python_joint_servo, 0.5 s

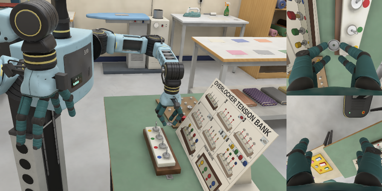R joints 47 128 -18 123 -49 102 106, 260 -397 348, 0 0 -100, 0 100 0, 112, tips 19 -66 131, 19 66 131, -19 66 131, -19 -66 131. L joints 83 40 -89 107 -96 89 -86, 442 124 98, -1 1 -100, -89 -45 0, 25, tips 18 19 131, 19 -21 131, -19 -17 130, -19 18 130. Torso joints 730. Base. Camera 578 -807 660, -23 87 -44, 96 28 5
right.servo_j([0.820, 2.239, -0.321, 2.155, -0.857, 1.777, 1.849])
right.gripper.move(0.112)
right.move_thumb(0.019, -0.066, 0.131)
right.move_index(0.019, 0.066, 0.131)
right.move_middle(-0.019, 0.066, 0.131)
right.move_ring(-0.019, -0.066, 0.131)
left.servo_j([1.452, 0.702, -1.554, 1.867, -1.673, 1.548, -1.507])
left.gripper.move(0.025)
left.move_thumb(0.018, 0.019, 0.131)
left.move_index(0.019, -0.021, 0.131)
left.move_middle(-0.019, -0.017, 0.130)
left.move_ring(-0.019, 0.018, 0.130)
torso.move(0.730)
base.move(0.000, 0.000, 0.000)

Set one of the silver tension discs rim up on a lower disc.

right.servo_j([0.822, 2.240, -0.321, 2.156, -0.854, 1.778, 1.849])
left.servo_j([1.473, 0.235, -1.536, 1.505, -1.667, 1.574, -1.405])
left.gripper.move(0.010)
left.move_thumb(0.018, 0.017, 0.130)
left.move_index(0.019, -0.019, 0.130)
